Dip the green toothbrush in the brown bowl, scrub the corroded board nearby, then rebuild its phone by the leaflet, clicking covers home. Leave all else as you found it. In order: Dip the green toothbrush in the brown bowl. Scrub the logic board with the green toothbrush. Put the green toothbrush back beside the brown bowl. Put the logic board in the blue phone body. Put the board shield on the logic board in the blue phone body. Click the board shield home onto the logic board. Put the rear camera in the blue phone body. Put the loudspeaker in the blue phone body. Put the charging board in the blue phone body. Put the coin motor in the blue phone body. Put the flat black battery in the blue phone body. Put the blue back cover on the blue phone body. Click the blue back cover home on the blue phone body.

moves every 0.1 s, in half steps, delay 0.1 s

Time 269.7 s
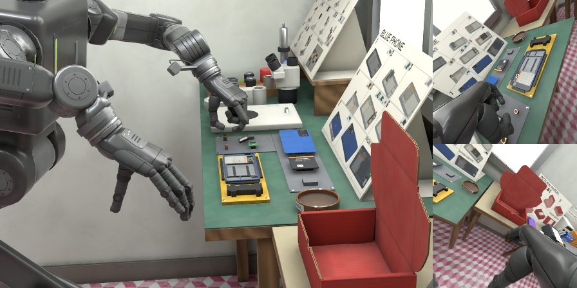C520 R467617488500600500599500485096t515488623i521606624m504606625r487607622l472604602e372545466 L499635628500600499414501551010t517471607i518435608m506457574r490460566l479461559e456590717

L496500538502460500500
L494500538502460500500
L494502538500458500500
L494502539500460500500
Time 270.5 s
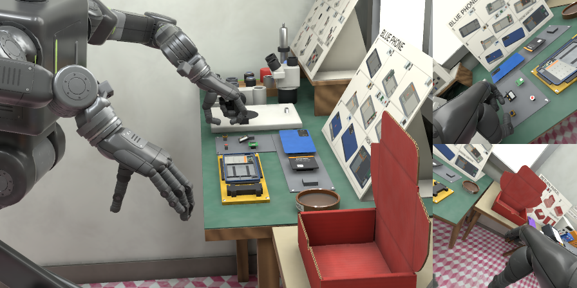C520 R467617488500600500599500485096t515488623i521606624m504606625r487607622l472604602e372545466 L497636642500600499400500501010t517471607i518435608m506457574r490460566l479461559e452589720

L500506502
hold
hold
hold
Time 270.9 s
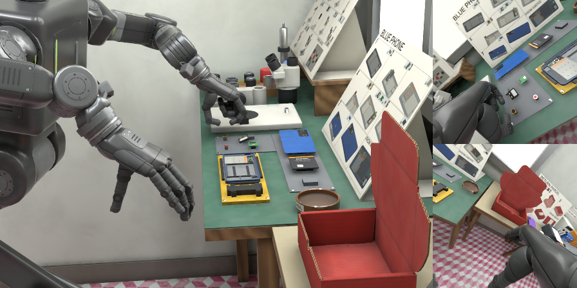C520 R467617488500600500599500485096t515488623i521606624m504606625r487607622l472604602e372545466 L497637643500600500400500496010t517471607i518435608m506457574r490460566l479461559e452590720

L500512498
L501524494
L499532494
L501528496
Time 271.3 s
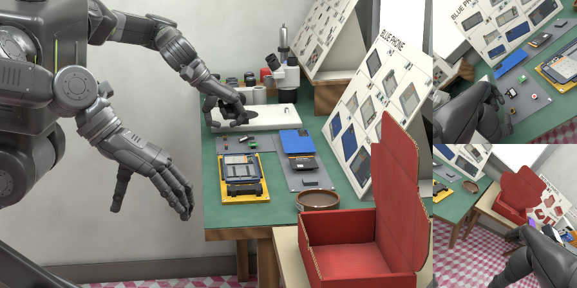C520 R467617488500600500599500485096t515488623i521606624m504606625r487607622l472604602e372545466 L497639643500600500400500496010t517471607i518435608m506457574r490460566l479461559e452591719

L500522500
L500514500
hold
L500502500
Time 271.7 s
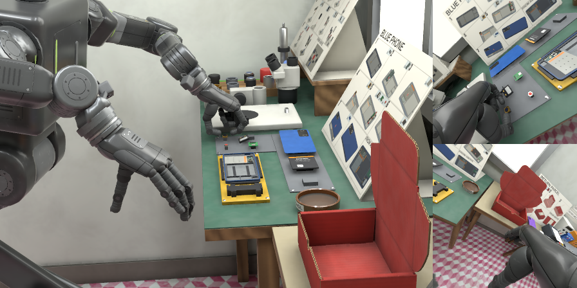C520 R467617488500600500599500485096t515488623i521606624m504606625r487607622l472604602e372545466 L497644642500600500400500497010t517471607i518435608m506457574r490460566l479461559e452593718

hold
hold
L500498502t500495500i501505500
hold
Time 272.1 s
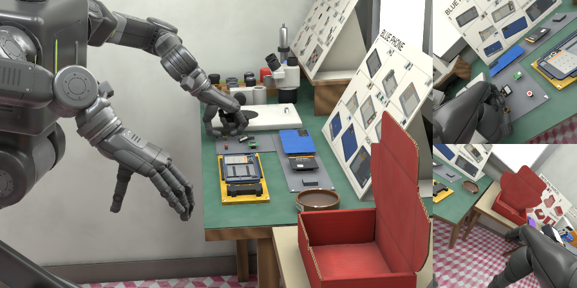C520 R467617488500600500599500485096t515488623i521606624m504606625r487607622l472604602e372545466 L497644642500600500400500497010t517471607i518435608m506457574r490460566l479461559e452594718

Li500505500
Li500505500
Li500505500
Lt500498500i501506500
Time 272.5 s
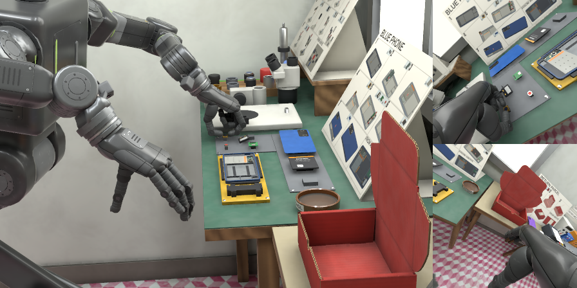C520 R467617488500600500599500485096t515488623i521606624m504606625r487607622l472604602e372545466 L497644642500600500400500497002t517466607i518441608m506457574r490460566l479461559e452594719

Lt500501499i500501499
Lt501498498i501503498m500500499r500500499l500500499
Lt501497497i501503497m500500497r500500497l501500497
Lt501496498i501504498
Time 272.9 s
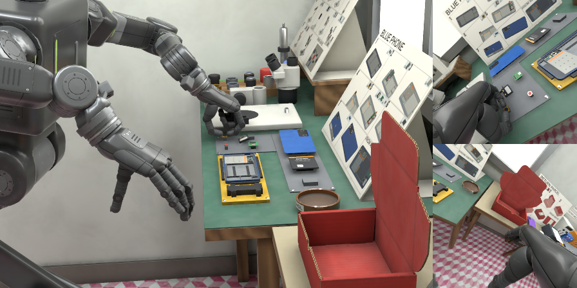C520 R467617488500600500599500485096t515488623i521606624m504606625r487607622l472604602e372545466 L497644642500600500400500497002t518467607i519443608m506457574r490460566l478461559e452594719

Lt500496498m500500497r500500497
Lm500500497r500500497l500500498
Lm500500497l500500498
Lm500500497r500500497l500500498
